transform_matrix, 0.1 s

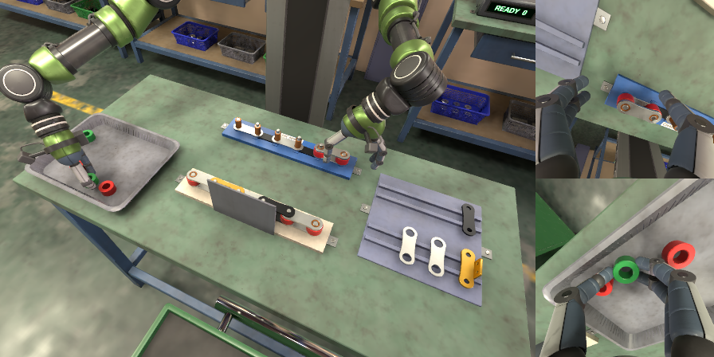R 524 -462 872, 0 0 -100, -70 -71 0, 27, tips 0 -22 145, 12 22 147, -12 22 146. L 378 169 919, -1 1 -100, 10 -99 -1, 97, tips 0 58 145, 12 -57 147, -12 -57 147. Base. Camera 884 43 1439, -62 -9 -78, -18 98 2
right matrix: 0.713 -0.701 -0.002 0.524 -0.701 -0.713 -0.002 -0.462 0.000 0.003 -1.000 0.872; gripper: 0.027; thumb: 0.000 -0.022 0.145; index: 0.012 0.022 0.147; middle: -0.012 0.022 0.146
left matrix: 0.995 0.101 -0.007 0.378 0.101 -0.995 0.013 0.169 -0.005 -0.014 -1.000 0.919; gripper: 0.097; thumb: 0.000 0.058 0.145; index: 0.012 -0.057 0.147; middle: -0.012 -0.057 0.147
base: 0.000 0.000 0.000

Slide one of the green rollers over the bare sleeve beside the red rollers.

right matrix: 0.761 -0.649 -0.003 0.509 -0.649 -0.761 -0.001 -0.430 -0.002 0.002 -1.000 0.902; gripper: 0.013; thumb: 0.000 -0.013 0.142; index: 0.012 0.015 0.144; middle: -0.012 0.015 0.144
left matrix: 0.939 0.343 -0.005 0.413 0.343 -0.939 0.019 0.197 0.002 -0.019 -1.000 0.916; gripper: 0.098; thumb: 0.000 0.057 0.145; index: 0.012 -0.056 0.147
